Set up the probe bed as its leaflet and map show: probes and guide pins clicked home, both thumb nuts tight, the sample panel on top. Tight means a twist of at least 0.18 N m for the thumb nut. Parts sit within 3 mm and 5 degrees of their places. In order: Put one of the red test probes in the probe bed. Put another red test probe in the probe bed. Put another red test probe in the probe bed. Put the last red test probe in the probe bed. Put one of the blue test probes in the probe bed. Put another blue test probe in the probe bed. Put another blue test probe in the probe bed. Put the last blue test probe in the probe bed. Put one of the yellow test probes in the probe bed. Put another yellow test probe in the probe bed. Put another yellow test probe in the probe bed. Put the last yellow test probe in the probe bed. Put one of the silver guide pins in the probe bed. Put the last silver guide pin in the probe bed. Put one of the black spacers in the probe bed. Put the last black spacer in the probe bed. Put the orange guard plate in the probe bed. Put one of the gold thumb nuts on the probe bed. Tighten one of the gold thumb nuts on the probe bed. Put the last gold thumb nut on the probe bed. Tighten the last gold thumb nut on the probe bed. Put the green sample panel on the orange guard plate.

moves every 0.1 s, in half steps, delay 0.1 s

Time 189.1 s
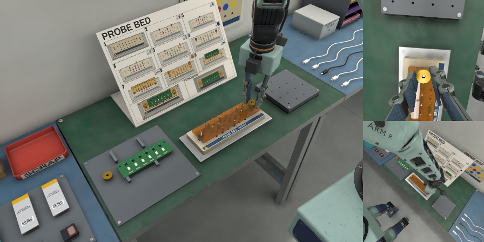C546 R545654416500600500575500434024e544513365

R499500501501614499500
R499500501500610497500
R499500501500612500500
R499500501500612500500
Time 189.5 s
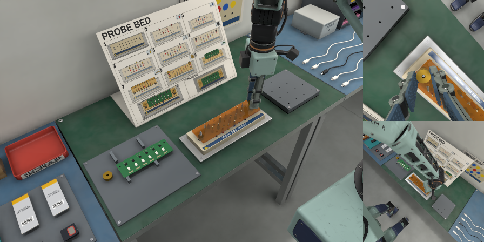C546 R545654416500600500498500400024e535516362

R499500501501606499500e455526481
R499500501501582499500
R499500501501556499500
R499500501500528500500
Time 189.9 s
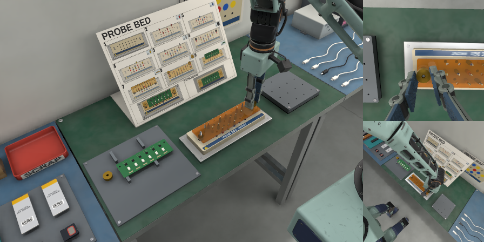C546 R545655416500600500434500425024e527521359

hold
hold
R500500500500498500515
R500500500500498500511
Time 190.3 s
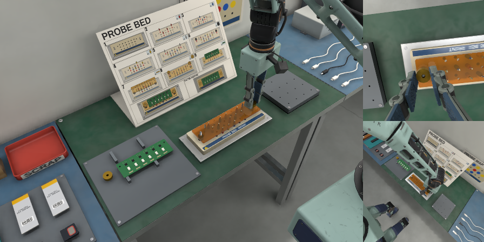C546 R545655416500600500428500431024e526522358

hold
hold
R501500499500496500500
R500498500500472500500
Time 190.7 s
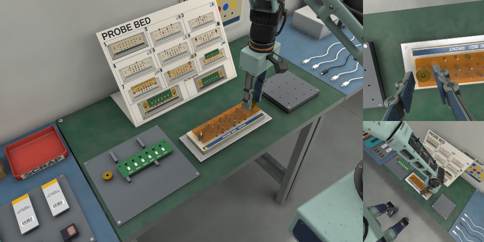C546 R545654416500600500429500430035e526522358

R500496500500444500500
R500492500500418500500
R500490500500400500500
R500490500500394500500
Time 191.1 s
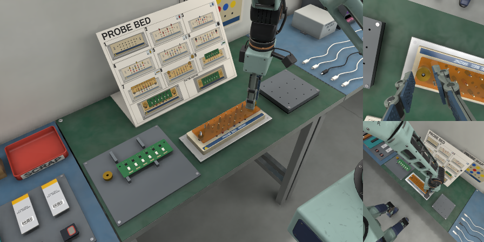C546 R545654416500600500461500408035e530518359

R500490500500390500500
R500494500500390500500
R501498499500390500500
R501500499497390500500
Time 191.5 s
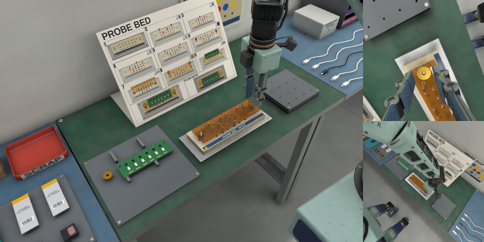C546 R545652416500600501551500414035e539513361

R501500501497392500500e533490514
R500500500500392500500
R499500499500390500500
R500500500499390501500
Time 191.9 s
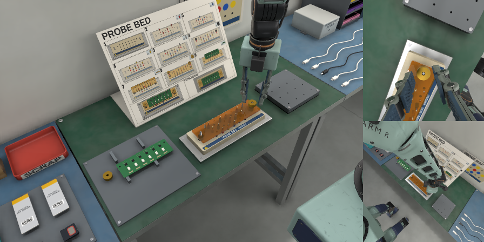C546 R545652416500600500598500481035e547510365

R500500500499392501500
R500500503500390500500
R500500500500392500500
R500500500499392501500
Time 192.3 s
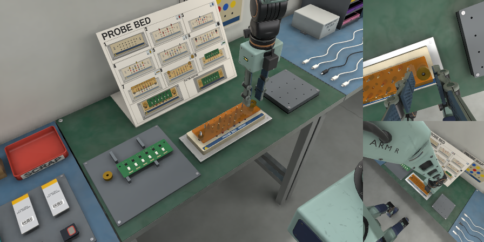C546 R545652416500600500580500560035e555509368

R500500500499392501500
R500500500500392500500
R500500500500392500500
R500500500500392500500
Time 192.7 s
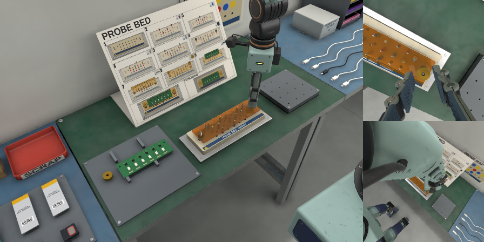C546 R544652416500600500509500600035e564508371

R500500500500392500500
R500500497499392499500e530504511
R500500500499392499500
R499500501499392501500
